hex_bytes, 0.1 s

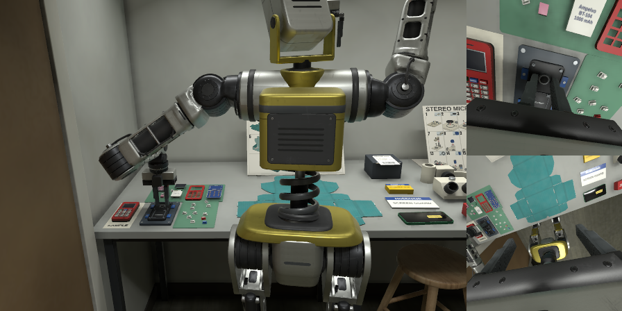R 257 34 1181, 0 100 0, 99 0 -17, 110. L -270 560 1209, 0 100 0, 100 0 -4, 24. Base. Camera 589, -1 31 95, 100 3 0

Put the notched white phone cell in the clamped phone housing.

8008008008008008000008057FE7D7800800800C85800800800
